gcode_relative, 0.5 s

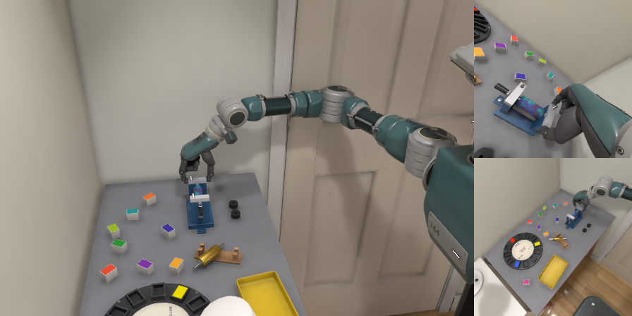R 590 -407 958, 0 0 -100, 100 2 0, 30, tips 15 14 124, 15 76 125, 7 43 72, -10 40 64, -21 39 58. Base. Camera 618 596 1610, -12 -85 -50, -99 14 1

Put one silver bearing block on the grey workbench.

G91 G1 X-3.1 Y-0.9 Z37.2 A0.0 B0.0 C0.0 S14.6
M100 (thumb) -0.8 4.7 -0.7
M100 (index) 0.0 -4.1 -0.4
M100 (middle) 0.0 0.1 -4.2
M100 (ring) 0.1 -0.2 -3.0
M100 (little) 0.5 0.6 -2.5
